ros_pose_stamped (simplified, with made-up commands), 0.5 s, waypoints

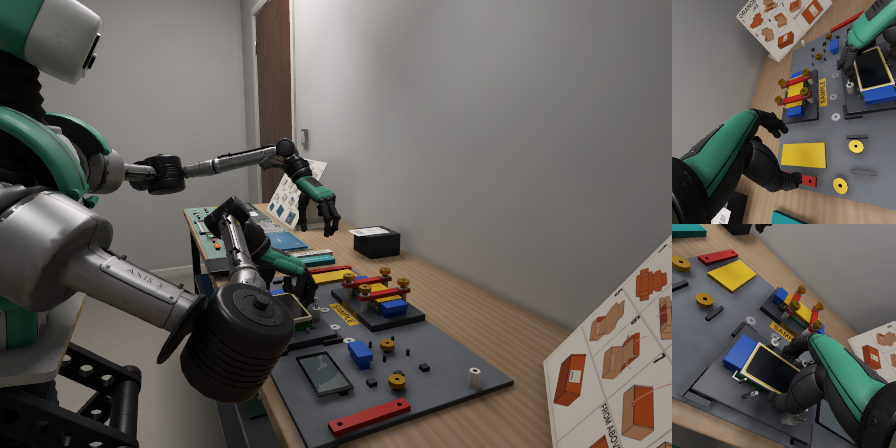R 433 16 54, 3 -1 -100, 100 0 3, 53, tips 16 13 124, 24 81 125, 7 81 125, -10 43 56, -22 42 51. L 579 227 147, 1 -1 -100, -50 87 -1, 65, tips 15 -7 124, 24 -87 125, 6 -87 125, -10 -40 66, -21 -39 60. Base. Camera 212 -714 400, 40 89 -23, 91 -41 1
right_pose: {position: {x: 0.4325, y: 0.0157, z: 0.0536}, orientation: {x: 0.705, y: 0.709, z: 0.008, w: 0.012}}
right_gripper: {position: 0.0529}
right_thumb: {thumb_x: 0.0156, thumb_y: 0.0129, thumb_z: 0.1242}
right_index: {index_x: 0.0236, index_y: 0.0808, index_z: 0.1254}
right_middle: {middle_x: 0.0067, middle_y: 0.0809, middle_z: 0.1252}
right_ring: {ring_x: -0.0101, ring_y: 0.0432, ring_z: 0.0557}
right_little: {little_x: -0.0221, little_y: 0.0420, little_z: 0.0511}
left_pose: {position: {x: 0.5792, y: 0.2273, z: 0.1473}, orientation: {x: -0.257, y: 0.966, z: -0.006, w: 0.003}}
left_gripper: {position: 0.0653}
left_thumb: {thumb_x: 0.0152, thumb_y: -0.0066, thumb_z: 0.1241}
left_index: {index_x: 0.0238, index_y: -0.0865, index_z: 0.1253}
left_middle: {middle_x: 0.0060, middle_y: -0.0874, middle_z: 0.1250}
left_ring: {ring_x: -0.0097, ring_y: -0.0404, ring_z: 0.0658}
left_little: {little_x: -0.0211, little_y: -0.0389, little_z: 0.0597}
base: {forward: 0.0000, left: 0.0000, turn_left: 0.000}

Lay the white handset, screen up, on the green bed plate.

right_pose: {position: {x: 0.4325, y: 0.0157, z: 0.0456}, orientation: {x: 0.706, y: 0.709, z: 0.008, w: 0.011}}
right_gripper: {position: 0.0513}
right_thumb: {thumb_x: 0.0160, thumb_y: 0.0123, thumb_z: 0.1242}
right_ring: {ring_x: -0.0104, ring_y: 0.0426, ring_z: 0.0558}
right_little: {little_x: -0.0210, little_y: 0.0402, little_z: 0.0520}
left_pose: {position: {x: 0.5790, y: 0.2279, z: 0.1469}, orientation: {x: -0.259, y: 0.966, z: -0.007, w: 0.003}}
left_gripper: {position: 0.0654}
left_thumb: {thumb_x: 0.0152, thumb_y: -0.0064, thumb_z: 0.1248}
left_index: {index_x: 0.0238, index_y: -0.0866, index_z: 0.1250}
left_middle: {middle_x: 0.0060, middle_y: -0.0872, middle_z: 0.1249}
left_ring: {ring_x: -0.0098, ring_y: -0.0403, ring_z: 0.0649}
left_little: {little_x: -0.0209, little_y: -0.0388, little_z: 0.0597}
base: {forward: -0.0001, left: -0.0005, turn_left: 0.000}
